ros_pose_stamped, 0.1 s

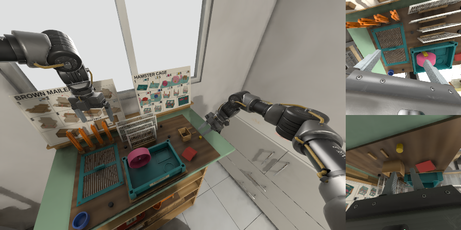R 631 -211 944, -3 64 -77, -95 -26 -19, 34. L 553 307 1136, 0 0 -100, 0 -100 0, 110. Base. Camera 136 -5 1480, 78 -4 -63, -6 -100 0
right_pose: {position: {x: 0.6312, y: -0.2115, z: 0.9437}, orientation: {x: -0.767, y: 0.543, z: 0.209, w: 0.270}}
right_gripper: {position: 0.0338}
left_pose: {position: {x: 0.5531, y: 0.3072, z: 1.1364}, orientation: {x: -1.000, y: 0.000, z: 0.000, w: 0.000}}
left_gripper: {position: 0.1100}
base: {forward: 0.0000, left: 0.0000, turn_left: 0.000}

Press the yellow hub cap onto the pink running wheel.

right_pose: {position: {x: 0.6465, y: -0.2371, z: 0.9151}, orientation: {x: -0.725, y: 0.599, z: 0.251, w: 0.229}}
left_pose: {position: {x: 0.5533, y: 0.3076, z: 1.1362}, orientation: {x: -1.000, y: 0.000, z: 0.000, w: 0.000}}
